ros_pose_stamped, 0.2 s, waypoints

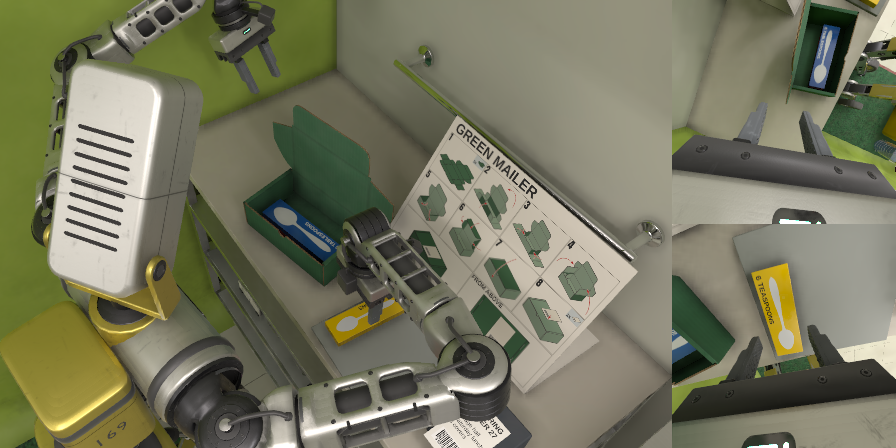R 383 -101 80, 0 0 -100, -21 -98 0, 64. L 498 309 279, 15 -33 -93, -99 -7 -14, 46. Base. Camera -44 -507 1036, 42 47 -78, 74 -67 0
right_pose: {position: {x: 0.3831, y: -0.1009, z: 0.0799}, orientation: {x: -0.995, y: 0.103, z: -0.001, w: 0.001}}
right_gripper: {position: 0.0643}
left_pose: {position: {x: 0.4977, y: 0.3091, z: 0.2792}, orientation: {x: 0.711, y: -0.678, z: 0.173, w: 0.068}}
left_gripper: {position: 0.0461}
base: {forward: 0.0000, left: 0.0000, turn_left: 0.000}

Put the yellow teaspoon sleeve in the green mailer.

right_pose: {position: {x: 0.3934, y: -0.1031, z: 0.0456}, orientation: {x: -0.994, y: 0.107, z: 0.000, w: 0.000}}
left_pose: {position: {x: 0.4980, y: 0.3091, z: 0.2788}, orientation: {x: 0.711, y: -0.678, z: 0.173, w: 0.068}}
